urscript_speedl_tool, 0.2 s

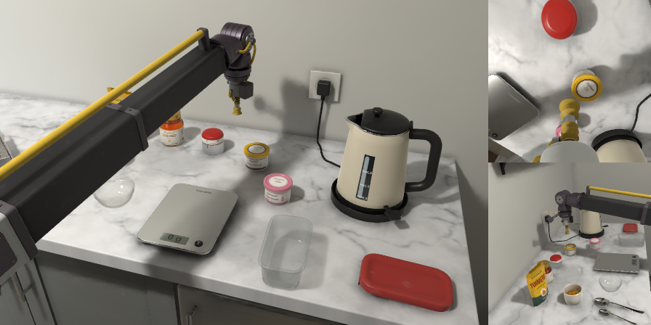R -18 524 1061, -1 100 0, 67 1 74, 40. Camera 1589, 0 54 84, 100 0 0

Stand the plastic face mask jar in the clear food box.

speedl(in_tool([-0.133, 0.096, 0.092, -0.02, -0.02, -0.13]), a=5)
rq_move(0)
